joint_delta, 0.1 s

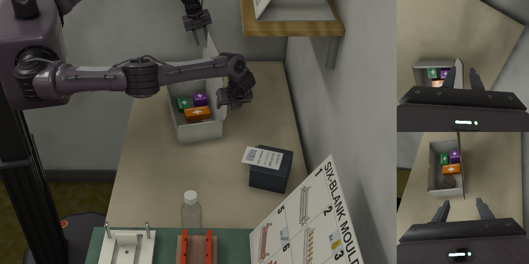R joints 97 22 -113 48 -56 51 -140, 657 -116 229, -2 60 -80, 100 0 -3, 61. L joints 106 39 -112 64 -72 11 25, 655 325 247, 23 0 -97, 97 -1 23, 31. Torso joints 838. Base. Camera 316 -1369 1174, 14 76 -64, 98 -20 -2

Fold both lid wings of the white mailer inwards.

R500499498499500502499497 L499499499498500501499500 B500500500
